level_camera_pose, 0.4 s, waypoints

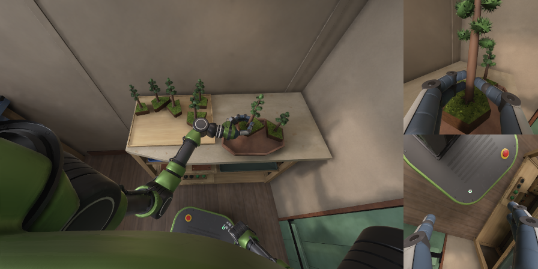R 188 1099 -27, -12 98 16, -57 -20 79, 126, tips 0 -75 146, 12 74 147, -12 74 147. L 225 628 442, 88 8 47, 47 0 -88, 11, tips 0 14 145, 12 -14 146, -12 -14 147. Camera 1626, 0 86 51, 100 0 0
R547775243488598516443480579126t500500500i500500500m500500500 L556657360588508547547500412011t500500500i500500500m500500500

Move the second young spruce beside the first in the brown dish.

L572658383551505586586499449000t500482492i500513495m500516494
